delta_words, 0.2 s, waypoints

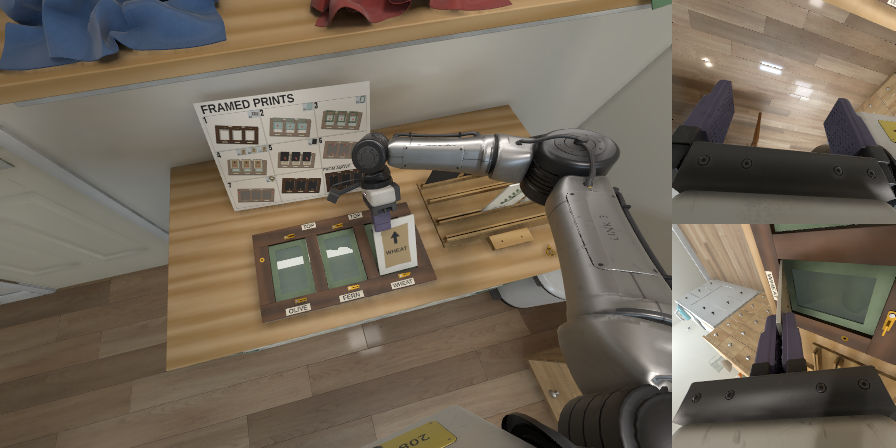R 110 569 252, 20 76 -61, -15 64 75, 3. L -377 239 -133, 0 100 0, 94 0 34, 94. Base. Head -20 66. Camera 1521, 0 91 41, 100 0 0

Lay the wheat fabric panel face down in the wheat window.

R right 6 down 1 away 1 tipnear 1 tipleft 3 close 3 L right 0
